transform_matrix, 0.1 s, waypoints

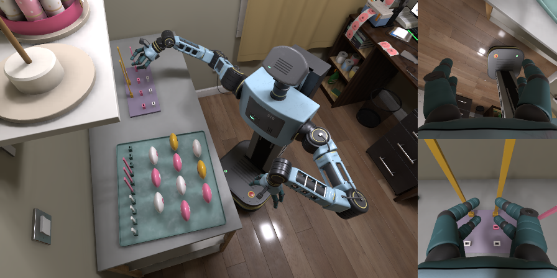R 307 -715 188, 76 -40 -52, -47 -88 -1, 24, tips 19 -20 131, 19 20 131, -19 20 131, -19 -20 131. L 345 222 140, 0 0 -100, 0 -100 0, 112, tips 19 66 131, 19 -66 131, -19 -66 131, -19 66 131. Base. Camera 791 285 1157, -38 -35 -86, -71 70 3
right matrix: 0.452 -0.469 0.759 0.307 -0.250 -0.883 -0.397 -0.715 0.856 -0.010 -0.517 0.188; gripper: 0.024; thumb: 0.019 -0.020 0.131; index: 0.019 0.020 0.131; middle: -0.019 0.020 0.131; ring: -0.019 -0.020 0.131
left matrix: 1.000 0.001 -0.002 0.345 0.001 -1.000 0.001 0.222 -0.002 -0.001 -1.000 0.140; gripper: 0.112; thumb: 0.019 0.066 0.131; index: 0.019 -0.066 0.131; middle: -0.019 -0.066 0.131; ring: -0.019 0.066 0.131
base: 0.000 0.000 0.000

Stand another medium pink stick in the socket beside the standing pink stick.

right matrix: 0.439 -0.464 0.769 0.336 -0.246 -0.885 -0.394 -0.681 0.864 -0.017 -0.503 0.190
left matrix: 1.000 0.001 -0.001 0.345 0.001 -1.000 -0.001 0.222 -0.001 0.001 -1.000 0.140
